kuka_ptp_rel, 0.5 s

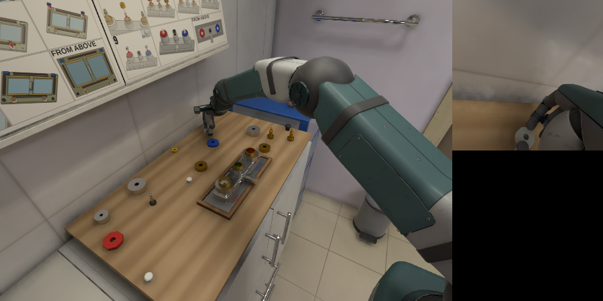R joints 31 60 57 25 14, 731 -373 70, 10 11 -99, 75 -67 0, 10, tips 18 29 107, 18 63 108, 7 43 65. Torso joints 582. Base. Camera 268 228 553, 43 -67 -61, -85 -52 -2

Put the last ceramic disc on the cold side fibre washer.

PTP_REL {A1 2.15, A2 -20.11, A3 31.99, A4 -11.89, A5 0.02}
GRIP(0.0)
SET_middle({middle_x 0.0, middle_y 1.0, middle_z -1.5})
